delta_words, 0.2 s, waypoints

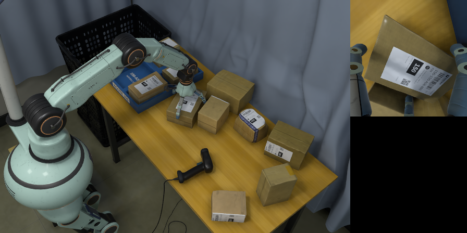R 41 1394 1284, 0 100 0, 40 0 92, 142, tips 0 -93 140, 81 46 140, -81 47 140. Base. Camera 1467, -1 76 65, 100 1 0

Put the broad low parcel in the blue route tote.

R down 8 tipaway 0t500500501i500500500m500500500 B500500500
